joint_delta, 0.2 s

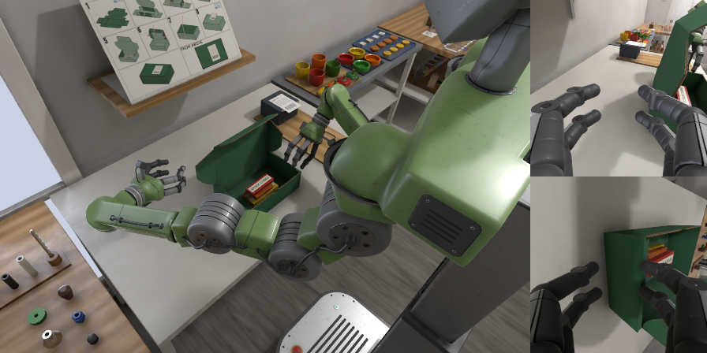R joints 17 -16 67 51 99 -142 -40, 477 -149 869, 0 67 -74, -2 74 67, 48, tips 18 -30 147, 18 34 146, -18 34 147, -18 -30 147. L joints 29 28 50 1 113 -119 30, 638 229 963, 31 -91 -27, -94 -33 4, 44, tips 18 30 146, 18 -30 146, -18 -30 147, -18 30 147. Torso joints 683. Base. Camera -52 551 1703, 48 -50 -72, -70 -71 3

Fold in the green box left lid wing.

R496503487502485511493486t500500501i500496500m500496499r500500500 L499512480504500508508501i500500500m500500500r500501500 B500500500
